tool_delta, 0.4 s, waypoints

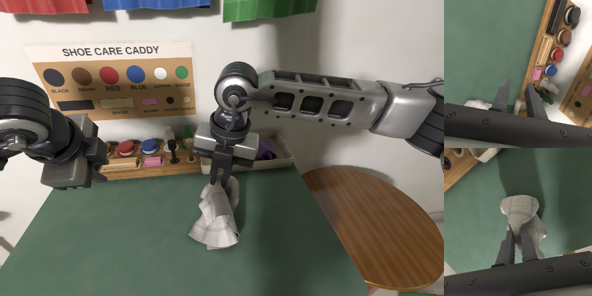R -6 327 324, -14 99 6, 97 15 -17, 12. L -243 294 316, -6 87 50, -11 -50 86, 26. Base. Head -10 37. Camera 1264, 0 60 80, 100 0 0

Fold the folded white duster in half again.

R500499490504503499498 L496495498500492494534 B500500500
